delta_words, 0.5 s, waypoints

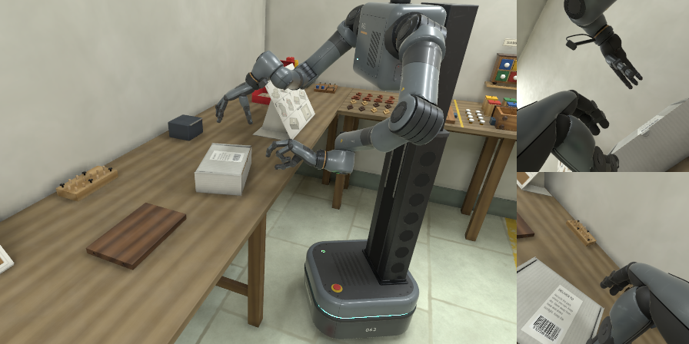R -76 412 1164, -4 100 1, -99 -4 12, 93, tips 16 -8 123, 29 101 125, 6 102 124, -18 102 121. L 63 506 1036, -84 53 9, 52 85 -6, 40, tips 17 -19 123, 26 -75 125, 6 -75 124, -13 -40 67. Base. Camera 1395, 1 47 88, 100 -2 0

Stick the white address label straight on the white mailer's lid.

R right 1 up 2 away 2 tipaway 0 close 1t500500500i500499500r500500500 L right 1 near 1 tipaway 0t500500500i500500500m500500500r500500500
